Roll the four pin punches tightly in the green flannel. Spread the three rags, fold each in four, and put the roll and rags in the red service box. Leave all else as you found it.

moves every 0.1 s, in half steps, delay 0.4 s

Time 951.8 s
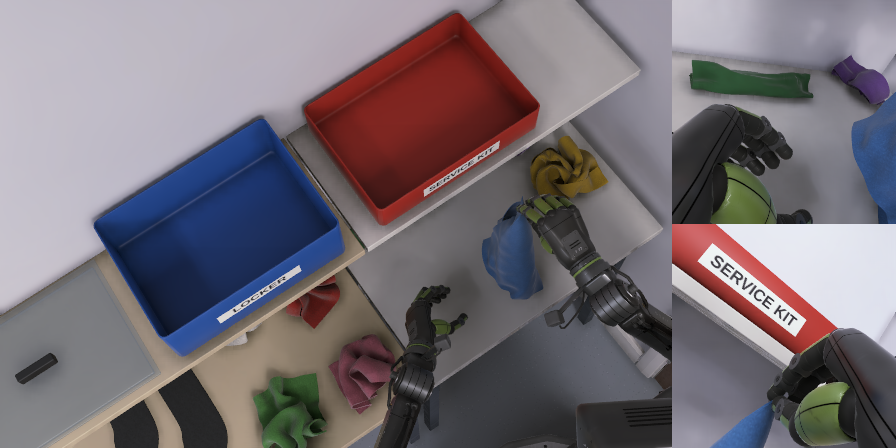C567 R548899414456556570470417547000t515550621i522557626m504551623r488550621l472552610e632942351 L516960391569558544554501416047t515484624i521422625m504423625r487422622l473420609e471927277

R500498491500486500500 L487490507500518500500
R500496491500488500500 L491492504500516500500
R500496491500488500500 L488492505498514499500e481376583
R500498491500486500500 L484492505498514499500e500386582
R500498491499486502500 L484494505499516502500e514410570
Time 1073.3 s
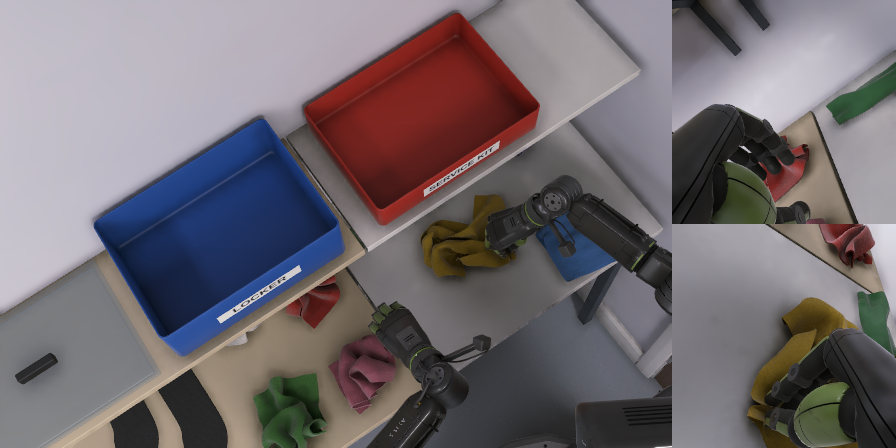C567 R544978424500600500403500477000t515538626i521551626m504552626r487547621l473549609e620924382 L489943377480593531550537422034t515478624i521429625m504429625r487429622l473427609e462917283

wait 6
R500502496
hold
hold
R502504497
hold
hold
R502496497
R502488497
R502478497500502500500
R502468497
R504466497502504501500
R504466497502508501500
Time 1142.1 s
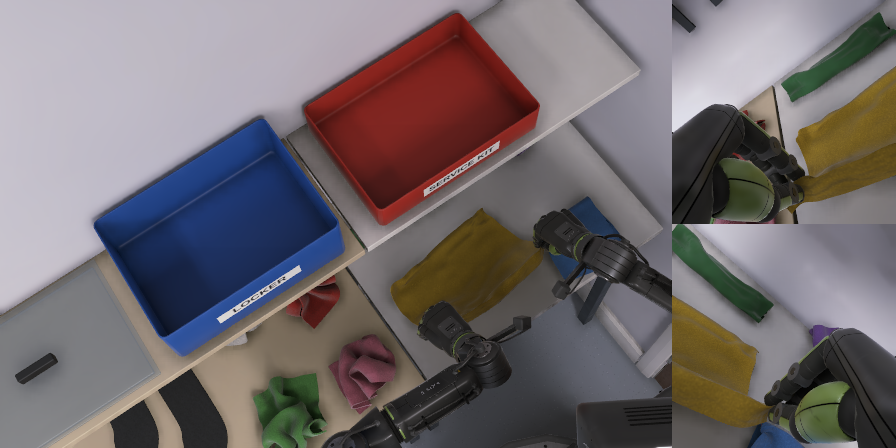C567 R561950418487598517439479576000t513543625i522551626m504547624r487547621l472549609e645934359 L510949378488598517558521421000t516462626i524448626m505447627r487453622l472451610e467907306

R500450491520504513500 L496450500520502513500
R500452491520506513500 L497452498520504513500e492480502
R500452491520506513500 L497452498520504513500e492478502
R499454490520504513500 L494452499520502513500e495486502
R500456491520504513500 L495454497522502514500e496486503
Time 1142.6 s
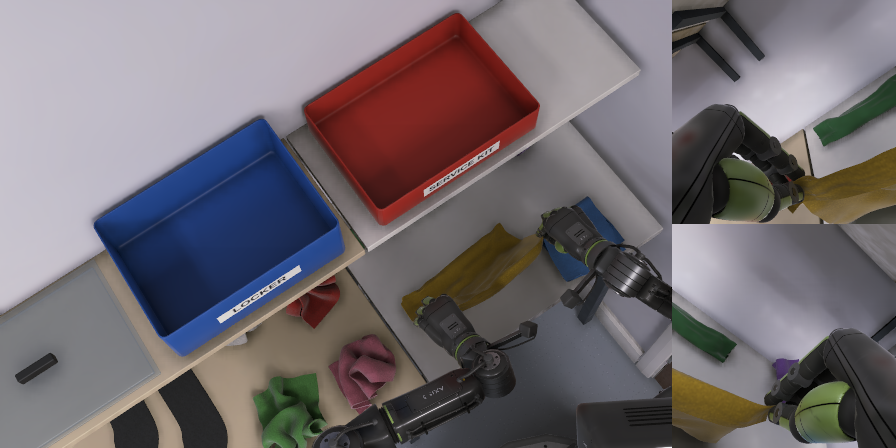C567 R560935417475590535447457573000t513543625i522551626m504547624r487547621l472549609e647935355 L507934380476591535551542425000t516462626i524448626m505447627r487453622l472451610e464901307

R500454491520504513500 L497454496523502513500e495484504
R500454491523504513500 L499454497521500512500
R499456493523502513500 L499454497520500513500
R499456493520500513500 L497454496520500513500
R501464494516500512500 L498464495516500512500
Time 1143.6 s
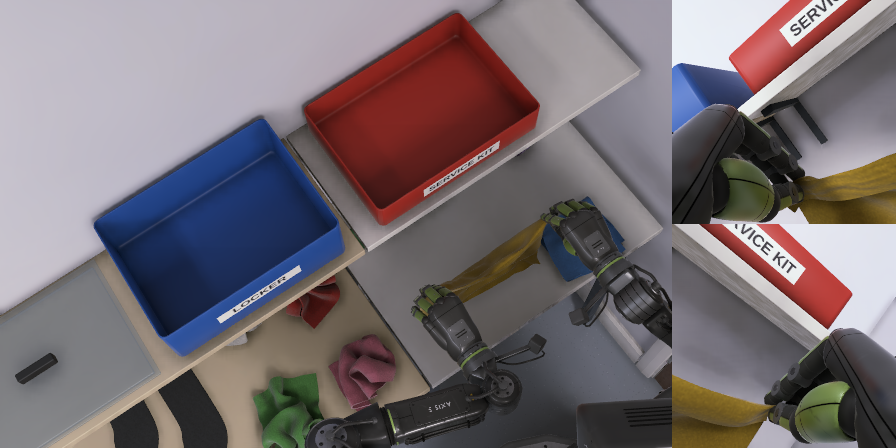C567 R560911416459564564466424555000t513543625i522551626m504547624r487547621l472549609e644941342 L505910381459565564535576445000t516462626i524448626m505447627r487453622l472451610e462893309

hold
hold
hold
hold
hold
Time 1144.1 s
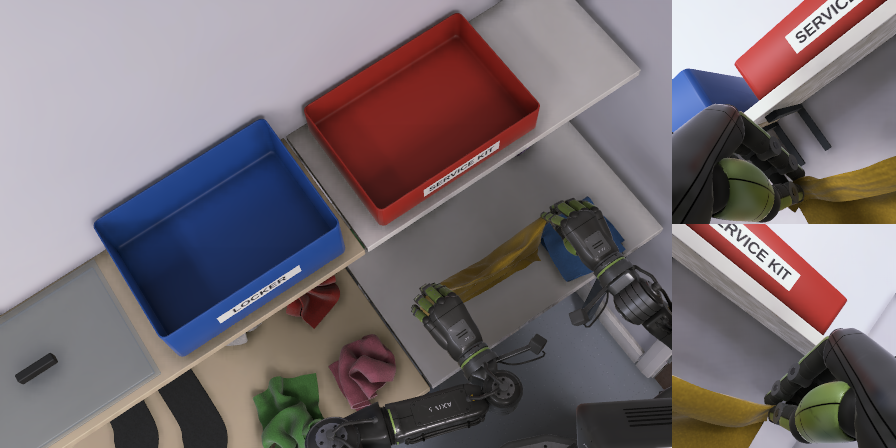C567 R560909416458562566467421552000t513543625i522551626m504547624r487547621l472549609e644941341 L505908381458562566534578448000t516462626i524448626m505447627r487453622l472451610e462893310

hold
hold
hold
hold
hold
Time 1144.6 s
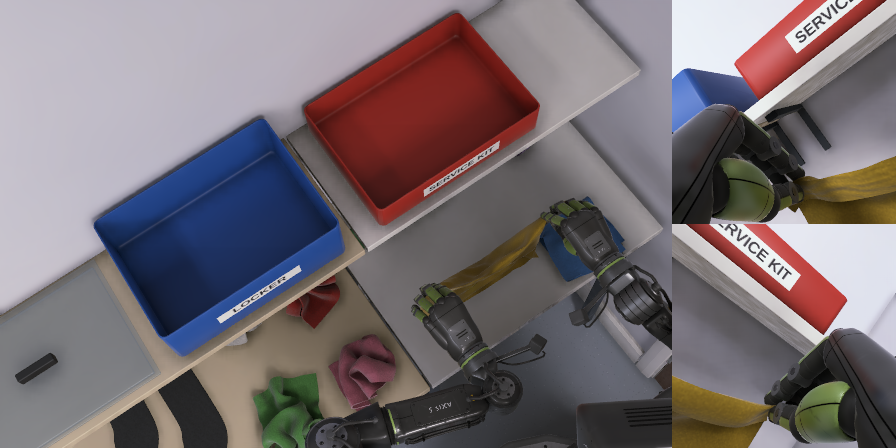C567 R560910416458562566467421552000t513543625i522551626m504547624r487547621l472549609e644941341 L505908381458562566534578448000t516462626i524448626m505447627r487453622l472451610e462893310

hold
hold
hold
hold
B496500500
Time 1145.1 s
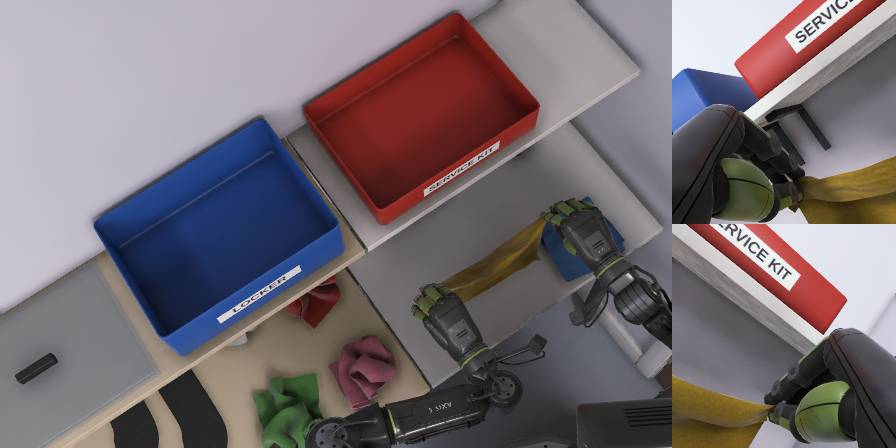C567 R560910416458562566467421552000t513543625i522551626m504547624r487547621l472549609e644941341 L505908381458562566534578448000t516462626i524448626m505447627r487453622l472451610e462893310

B484500500
B468500500
B456500500
R509490484 B451500500
B456500500
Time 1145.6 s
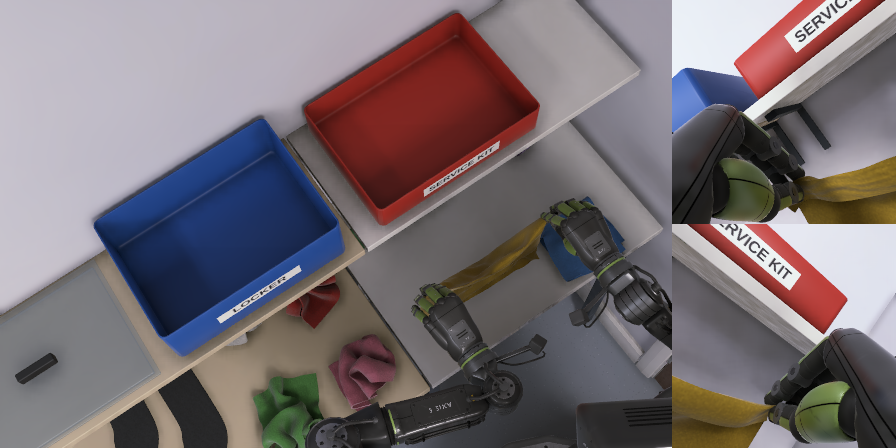C567 R560910415458562566467422553000t513543625i522551626m504547624r487547621l472549609e644941341 L505909381458562566534578447000t516462626i524448626m505447627r487453622l472451610e462893309

L495502504 B468500500
B485500500
hold
hold
hold
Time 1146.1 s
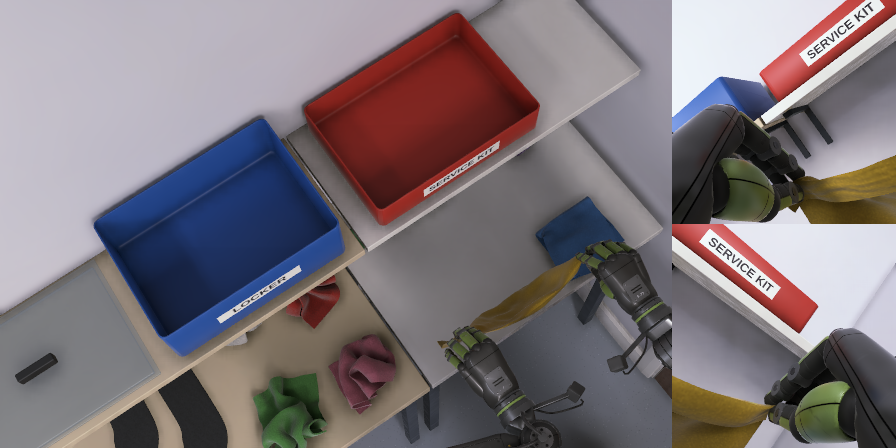C567 R574908393458561567467421552000t513543625i522551626m504547624r487547621l472549609e657941322 L520907359458561567533579448000t516462626i524448626m505447627r487453622l472451610e475893291

hold
hold
hold
hold
hold
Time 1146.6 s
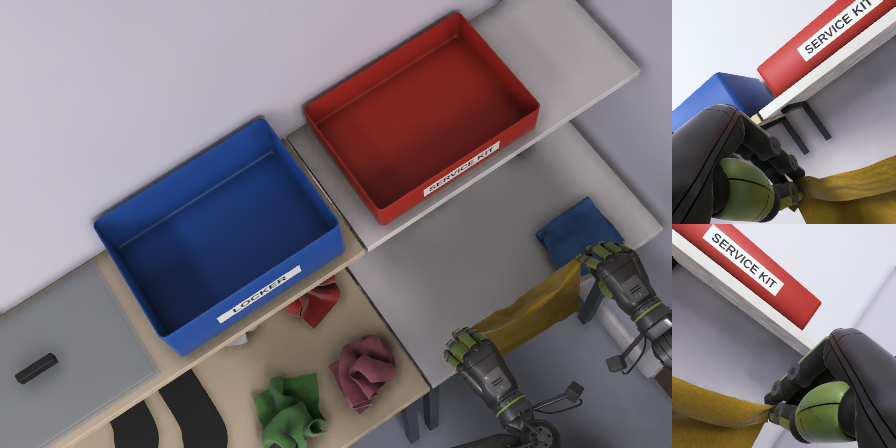C567 R573910395458562566467422553000t513543625i522551626m504547624r487547621l472549609e658941319 L519909360458563566534578447000t516462626i524448626m505447627r487453622l472451610e476893288

hold
hold
hold
hold
R500514496497500498500 L501514494497500498500
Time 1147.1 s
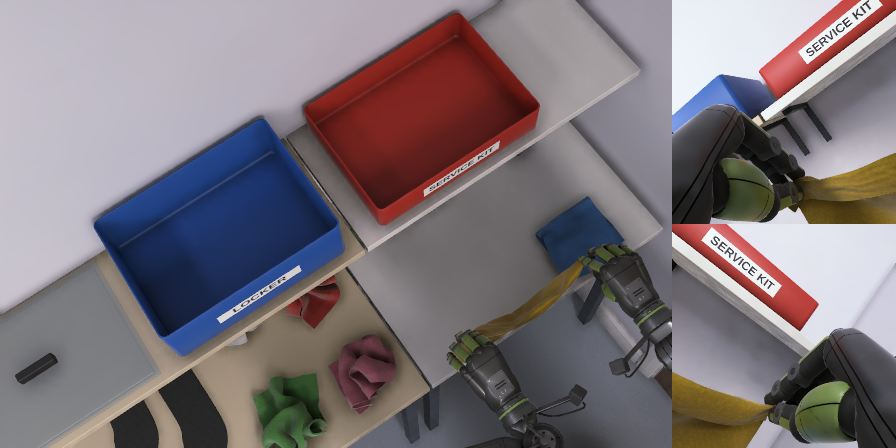C567 R574909394458562566467421552000t513543625i522551626m504547624r487547621l472549609e658941319 L520908359458562566534578448000t516462626i524448626m505447627r487453622l472451610e477893288

R501532494491500495500 L501532494491500495500
R502550492488500493500 L500552491488500493500
R504564489485500489500 L501564487485500489500e501524487
R502572488484500488500 L502570485484500488500e502524485
R502572488484500488500 L502572488484500488500e503528483
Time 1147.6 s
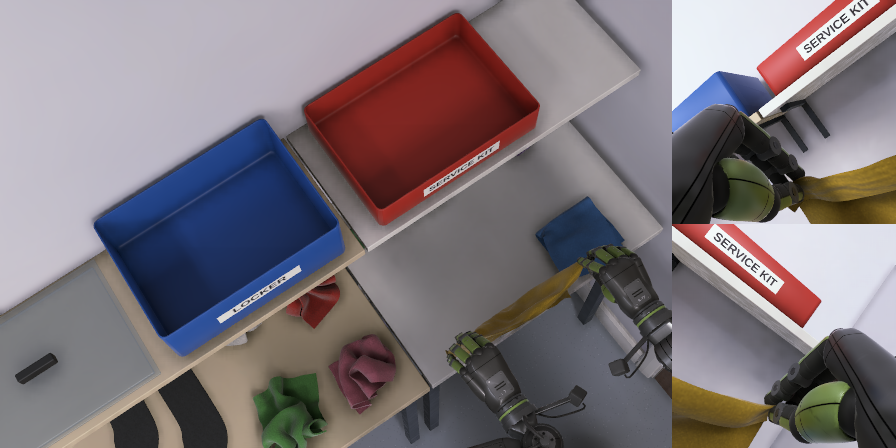C567 R574912393459564565466423554000t513543625i522551626m504547624r487547621l472549609e658941319 L520911359459564565535577446000t516462626i524448626m505447627r487453622l472451610e477894287

R501570489483500490500 L501572489484500491500e503528483
R502572492483500490500 L500574491484502491500e502524485
R502572497485500489500 L499572493485502489500e503520486
R500572496485500489500 L500572496485500489500e505522487
R499572497486500492500t505529486 L499572497486500492500e508522491
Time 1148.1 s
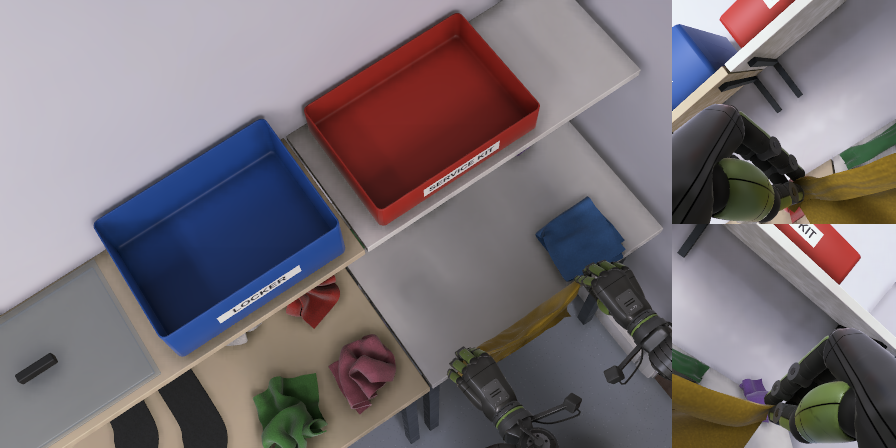C567 R575931390465576555459435564000t513543625i522551626m504547624r487547621l472549609e661941313 L521930356465576554541565436000t516462626i524448626m505447627r487453622l472451610e477901283

R500574500486500492500 L500574500486500492500e509522491
R500574500486500492500 L500572500487500490500e509522491
R497568501488500493500 L498570499489500491500e508520493
R498556499491500492500 L499558497490500494500e509516496
R500538500494500494500 L501538498493500496500e506510497
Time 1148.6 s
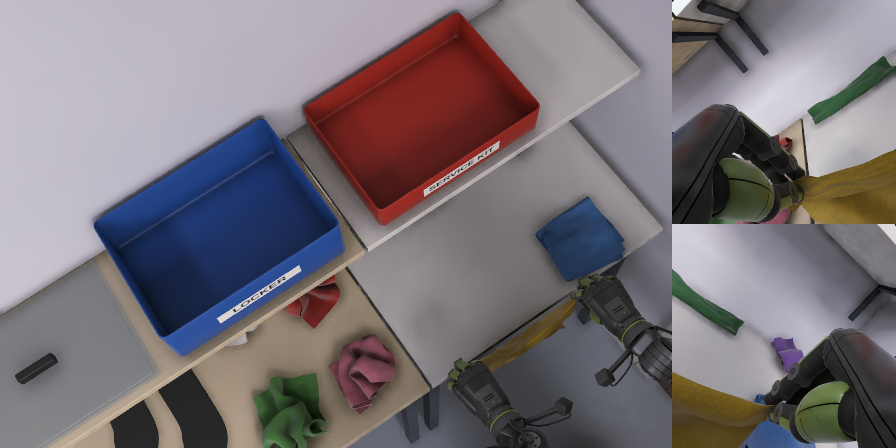C567 R576952389473586543454449573000t513543624i522551626m504547625r487547621l472549609e662941310 L521951354472586543546551427000t516462626i524448626m505447627r487453622l472451610e479907280

R501520498497500498500 L501518498
L499506497498500499500
hold
hold
L500496500
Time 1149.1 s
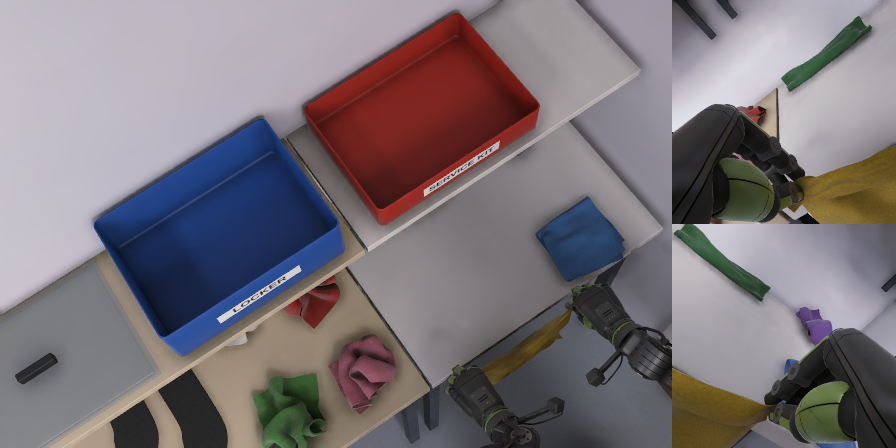C567 R576968389478591535451459577000t513543624i522552626m504547625r487547621l472549609e660942310 L521966354478591535549542423000t516461626i524448626m505447627r487453622l472451610e481912278

hold
hold
L502496501
hold
hold
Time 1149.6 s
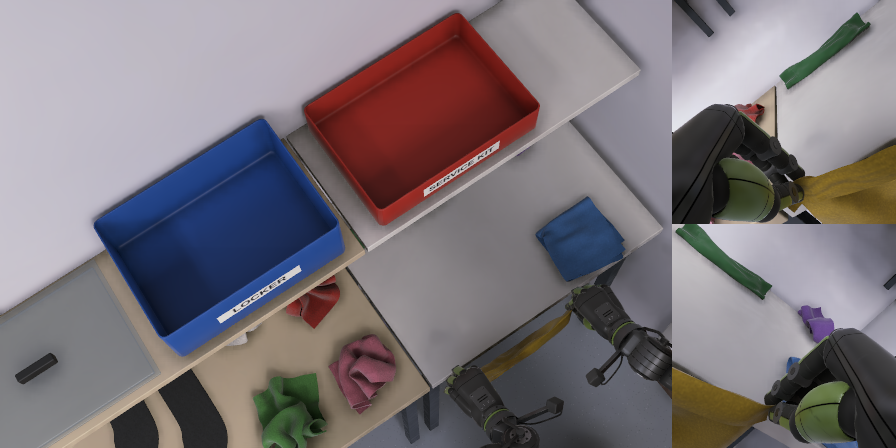C567 R576969389478591534451459577000t513543624i522552626m504547625r487547621l472549609e660942310 L521967354478591534549541423000t516461626i524448626m505447627r487453622l472451610e481913278

hold
hold
hold
R494502506498500499500 L495502504
R488506516 L488506514499500497500
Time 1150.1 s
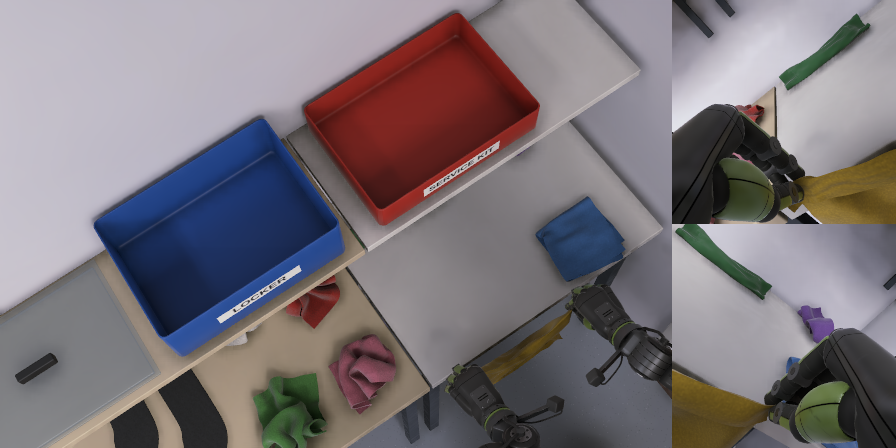C567 R576969389478591534451459577000t513543624i522552626m504547625r487547621l472549609e660942310 L521967355478591534549541423000t516461626i524448626m505447627r487453622l472451610e481912279

R483510527497500498500 L481512526496500495500
R479514534495500497500 L477516533495500497500
R477514537496500495500 L476516535495500497500e501490514
R475512536493500496500 L476514535493500496500e500486516
R475508536493500496500 L475510536494500494500e503488515
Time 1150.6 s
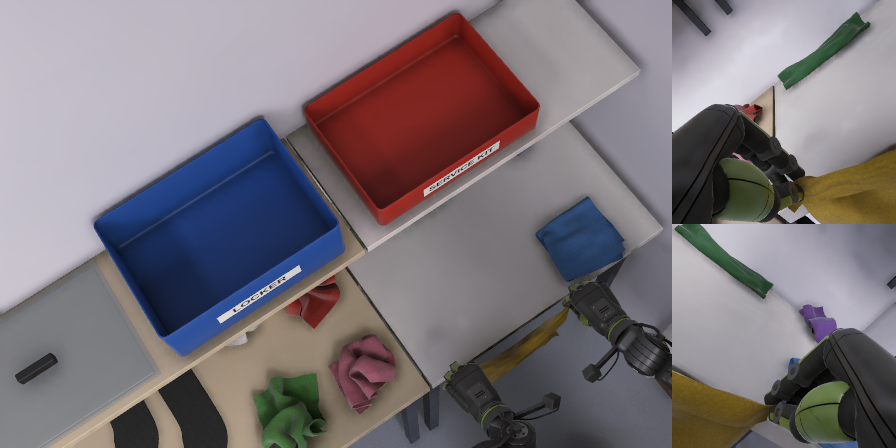C567 R574970392479592533451461578000t513543624i522552626m504547625r487547621l472549609e659942312 L519968357479592533550539423000t516461626i524448626m505447627r487453622l472451610e481912279

R476506539495500497500 L475506536496500495500e503490515
R474504538495500497500 L475504536495500497500
R474500538494500494500 L474500538493500496500
R473496540494500494500 L473498540494500494500
R474498538493500496500 L476500539494500494500
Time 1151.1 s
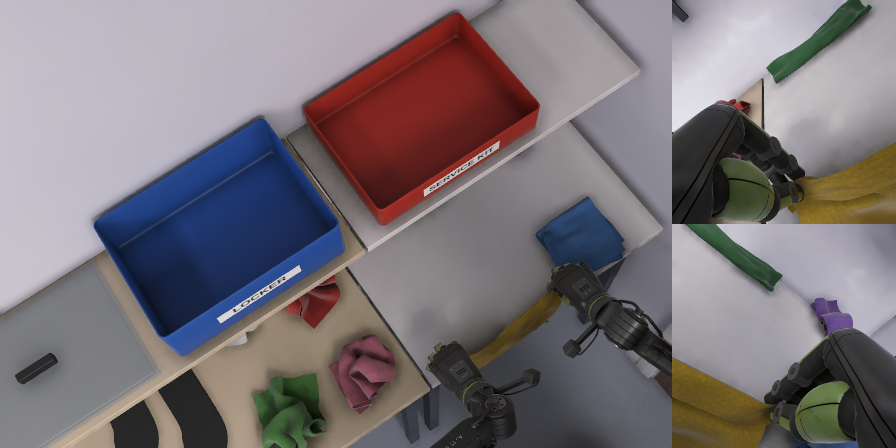C567 R568974401482594528449467580000t513543624i522552626m504547625r487547621l472549609e650943324 L513973367482594528551533421000t516461626i524448626m505447627r487453622l472451610e482910282

R481498530495500497500 L481498530495500497500
R487496520497500498500 L487496520497502498500e505486516
R492496509 L493496508
L497498501500500500500
hold
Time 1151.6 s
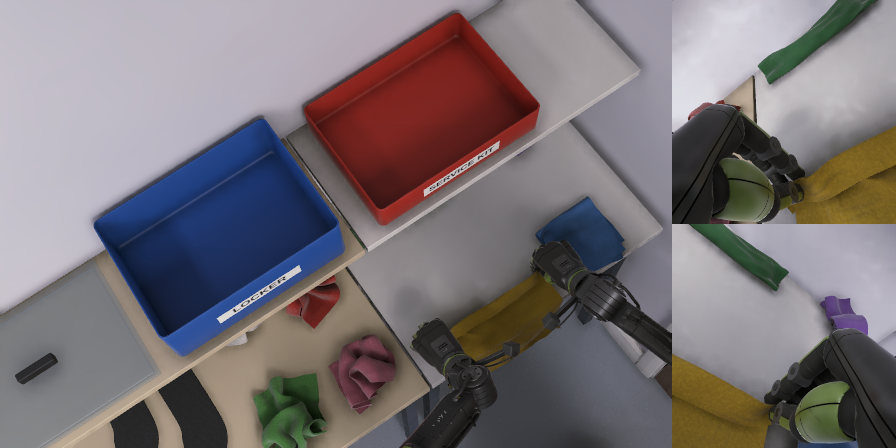C567 R560975413486597522448474581000t513543624i522552626m504547625r487547621l472549609e640941336 L505974379487597522552526419000t516461626i524448626m505447627r487453622l472451610e484907287

hold
hold
hold
L500498496
R501500498 L498500495
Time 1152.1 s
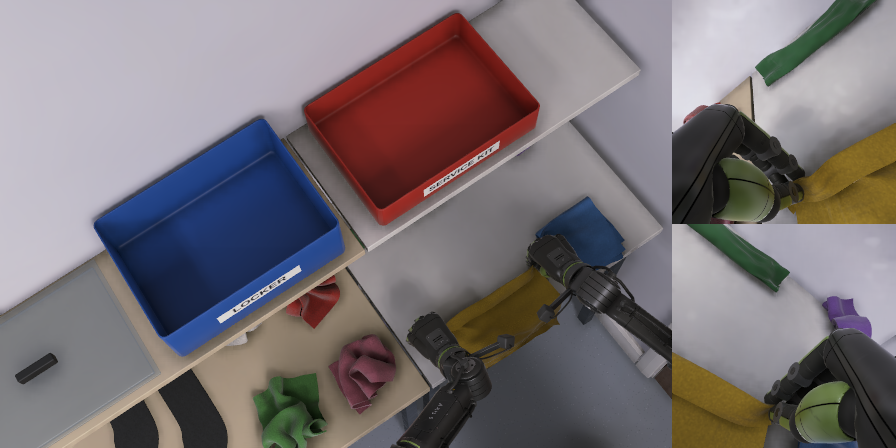C567 R559975416487597521448476582000t513543624i522552626m504547625r487547621l472549609e638940339 L504974381487597521552524418000t516461626i524448626m505447627r487453622l472451610e484905289

hold
hold
hold
hold
hold
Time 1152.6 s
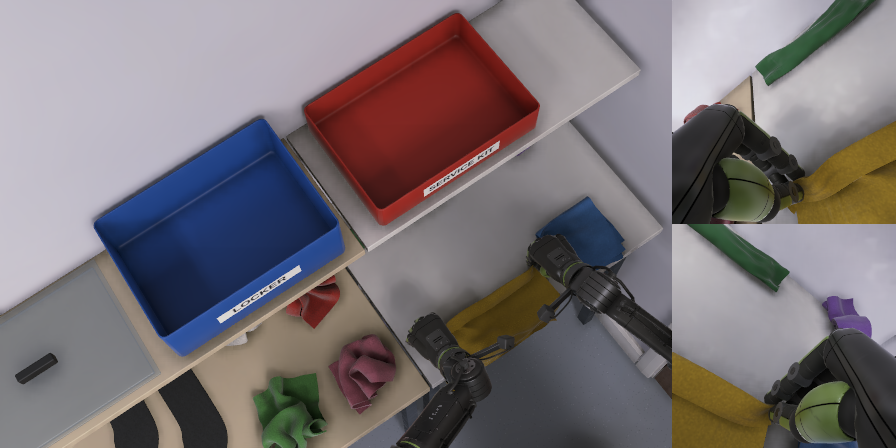C567 R559975416487597521448476582000t513543624i522552626m504547625r487547621l472549609e638940339 L504974380487597521552524418000t516461626i524448626m505447627r487453622l472451610e484906289

B506500500
B518500500
L499500502 B531500500
B540500500
B543500500
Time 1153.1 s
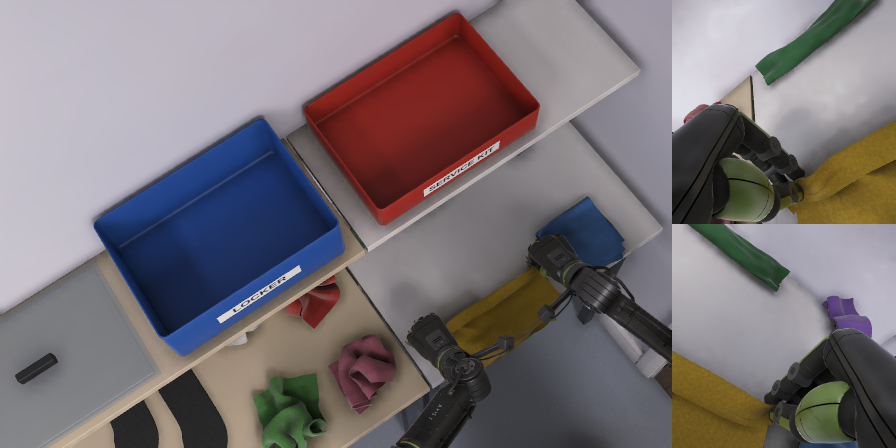C567 R559975416487597521448476582000t513543624i522552626m504547625r487547621l472549609e638940339 L504974380487597521552524418000t516461626i524448626m505447627r487453622l472451610e484906289

B541500500
B532500500
B520500500
B508500500
hold
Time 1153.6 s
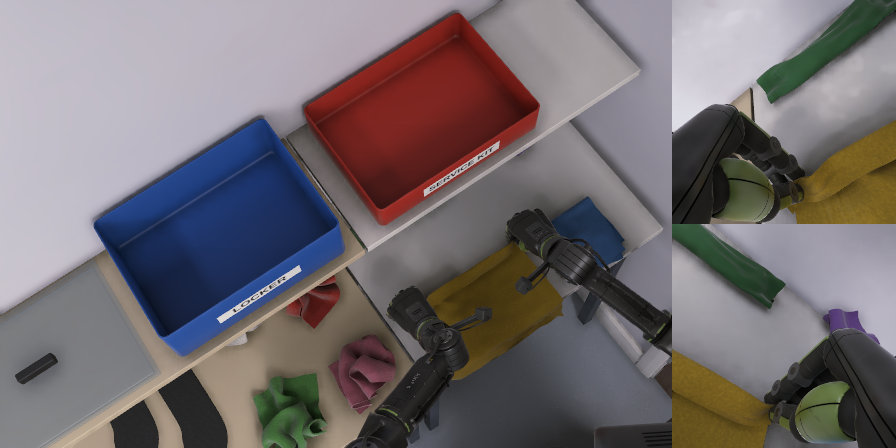C567 R550976430487597521448476582000t513543624i522552626m504547625r487547621l472549609e628940353 L495975395487597521552524418000t516461626i524448626m505447627r487453622l472451610e475906303

hold
hold
hold
hold
hold
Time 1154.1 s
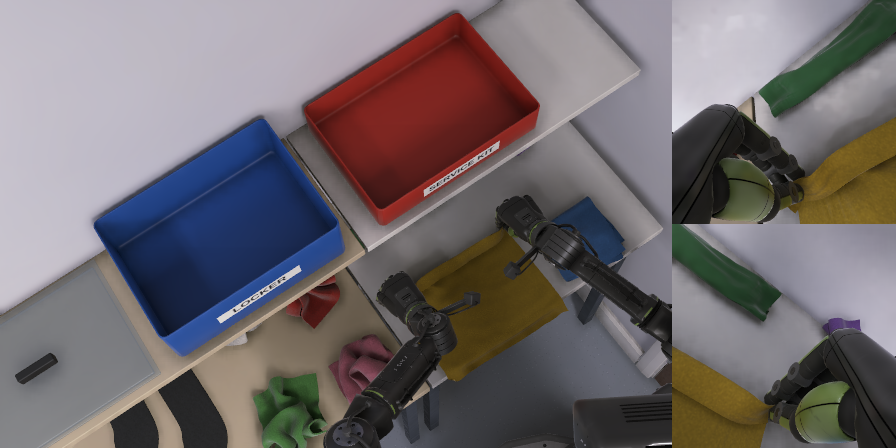C567 R545975437487597521448475582000t513543624i522552626m504547625r487547621l472549609e624940360 L490974402487597521552525418000t516461626i524448626m505447627r487453622l472451610e469906311

hold
hold
hold
hold
hold
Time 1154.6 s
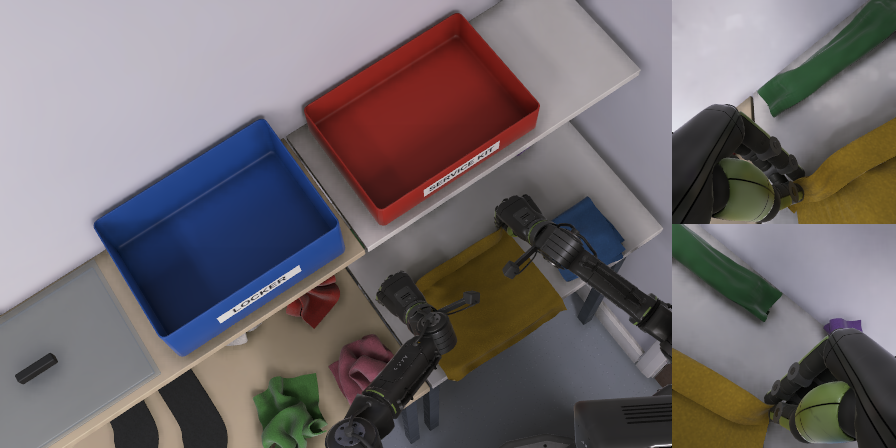C567 R544976438487597521448476582000t513543624i522552626m504547625r487547621l472549609e623940361 L490974403487597521552524418000t516461626i524448626m505447627r487453622l472451610e470906311

hold
R493498508495500497500 L495498509495500497500
R488498518488500493500 L488498518488500493500
R480496532482500488500 L480498532481500489500
R475498541477500485500 L475500541477500485500
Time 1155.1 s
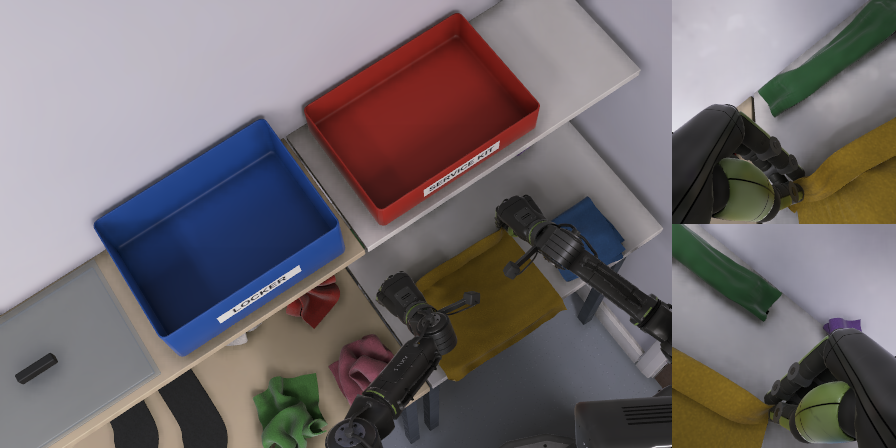C567 R544975438487597521448476582000t513543624i522552626m504547625r487547621l472549609e623940361 L490974403487597521552524418000t516461626i524448626m505447627r487453622l472451610e470906311

R471498543474500485500 L473498544475500484500
R473496540476500486500 L474498543475500484500
R478494531482500488500 L480496535480500487500
R484496521487500490500 L488498521486500492500
R493496508493500496500 L494496506493500496500
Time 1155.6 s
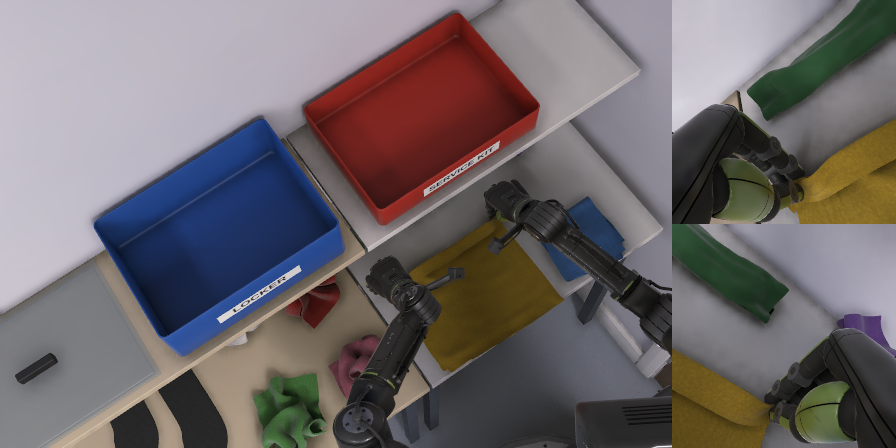C567 R541976444495600508446491584000t513543624i523552626m504547625r487547621l472549609e614934371 L486975409495600507553509416000t516461625i524448626m505447627r487453622l472451610e473902317

hold
hold
hold
hold
hold
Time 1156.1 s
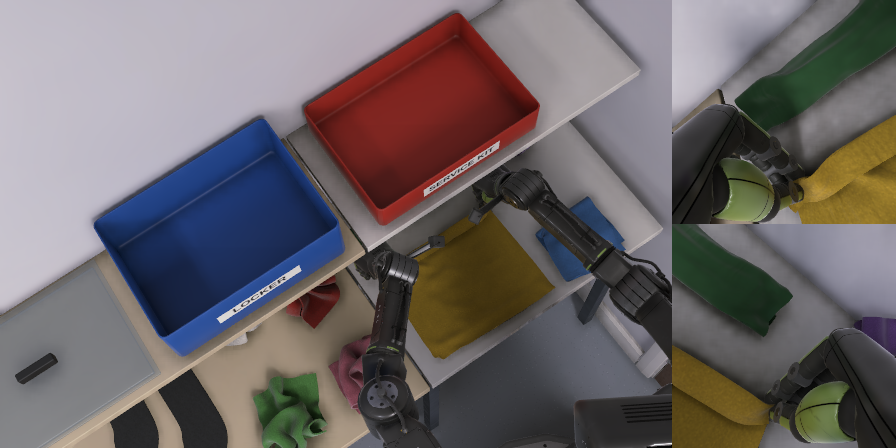C567 R536976452505599491446510584000t513544624i523552626m504547625r487547621l472549609e600923381 L481975417506599491553489416000t516461625i524448626m505447627r487453622l472451610e484899327

Rt504523489i497484493m501497498r500503501l499503501 Lt502472488i496514494m500509495r500497500l499497500
Rt503503497i499503500m500512502r499513502l497513502 Lt500493496i498498499m499494498r499488501l497487502
Rt502479501i499518501m499527502r499530502l498524502 Lt499517499i498480500m499482499r498470502l498474501
Rt502469501i500526499m500528502r499531500l501529499 L499498497t500527499i499471500m500479499r499471500l500473500
Rt501467500i498525498m500517499r501520499 Lt500530501i498476499m500483500r501480499
Rt500483499i499515498m500510498r501508498 Lt500516500m500487499r502491498l502491499
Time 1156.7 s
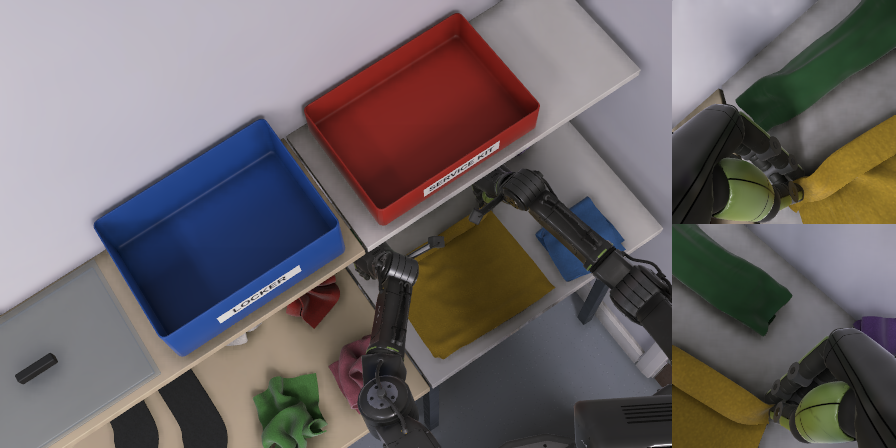C567 R536976452505599491446510584000t513544624i523552626m504548625r487548622l472550609e600924381 L481975417506599491553489416000t516461625i524448626m505447627r487452622l472451610e484899327

Rt500495499i499505499l501504499 Lt500505500i499497499l502495499
hold
Rm500502500
hold
hold
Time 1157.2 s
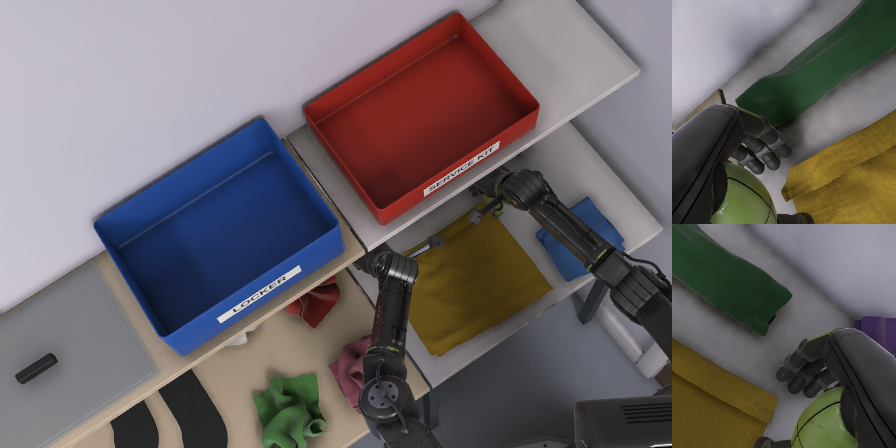C567 R536976452505599491446510584052t515512624i521581625m504577625r487580622l472582609e600924381 L481975417506599491553489416051t515487625i521420625m504422625r487420622l472420610e485899327

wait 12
L500496496
R499496497
L500494496
hold
hold
L500498496
R500496496t500506500i500494500m500494500r500494500l500494500 L500498496502500501500t500492500i500506500m500506500r500506500l500505500
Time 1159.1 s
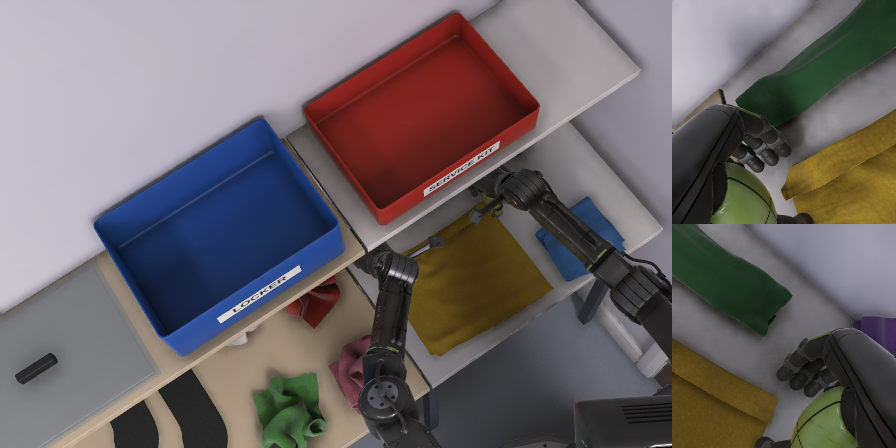C567 R536976452505600491446510584053t515513624i521581625m504580625r487581622l473583609e600924381 L481975417505599491553489416053t515487624i521419625m504419625r488419622l473418609e484899327

R501494494503500502500t500512500i500488500m500488500r500488500l500488500 L501498494505500503500t500487500i500512500m500512500r500512500l500511500
R504494493509500505500t500512500m500488500r500488500l500488500 L504496493509500505500t500488500i500512500m500512500r500512500e487496495
R503494490514500508500t500502500i500499500m501500500r500496500l500496500 L505494491514500508500t500496499i500501500m500501500r500505500l500505500
R504494489517500510500t501510498i500496499m500499499r500497500l500498500 L508492491516500512500t501488497i500505499m500502499r500503500l500503500
R503494486519500511500t500502500i500497500m500498500l500499500 L507496488518498512500t500498500i500502500m500501500
R504494489519500511500i500497500 L507496488519500511500t501488497i500509498m500506499
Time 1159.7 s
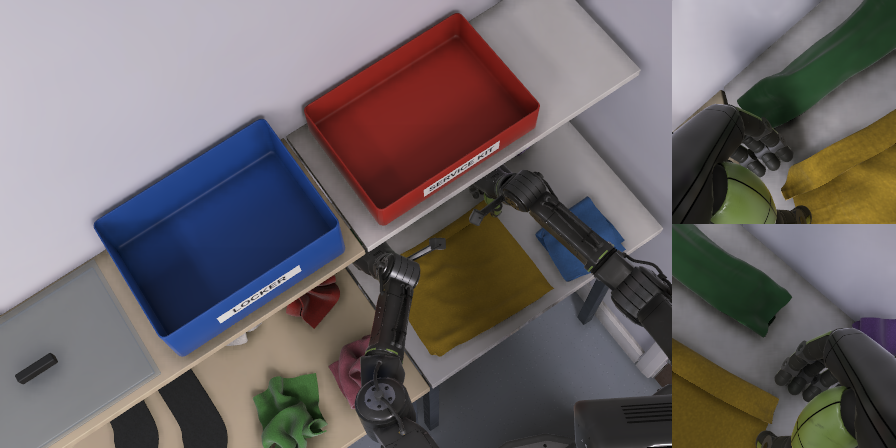C567 R536976451504600493446508584037t515520624i521573625m504572625r487573622l472574609e600924381 L481975417504600493554492416036t515479625i521427625m504427625r488427622l473425610e483899327

R504496489519500511500t500501500m500499500 L507498488519500511500t502482494i500512497m500507498
R504498489518500512500t501513497i500494499m500497499 L506498490518500512500t500499500i500501500m500500501
R504500489518500512500t500503500i500499500m500499500 L508502491518500512500t499510503i500495502m500499501
R504502489517500510500t500510498i500495499m500496499 L506504490517500510500
R504504489514500508500t499492502i500503501m500501501 L505504491514500508500
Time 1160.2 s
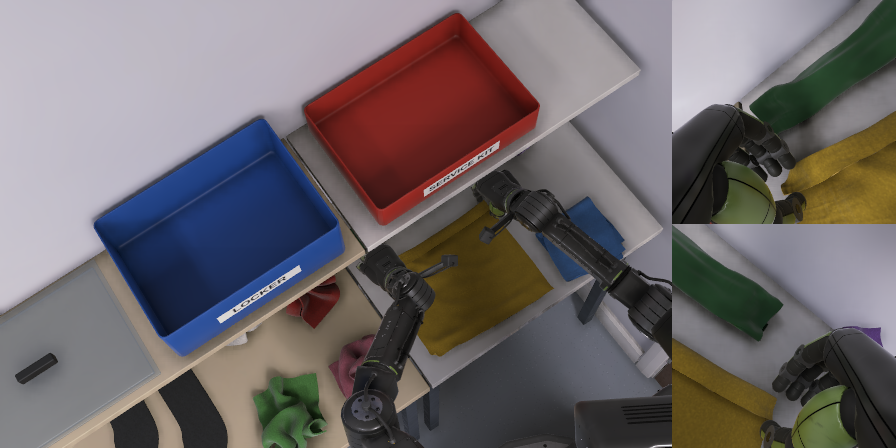C567 R537975450494599510446489584027t515526624i521568625m504568625r487568622l473570609e608931374 L483974415494599510553512416018t516467623i521435624m504433624r488432622l473430610e477900322

R502504492510500506500 L504504493510500506500
R500502496m500502501 L500502496507500504500
R499500497502500501500 L500500496t500501500
hold
hold
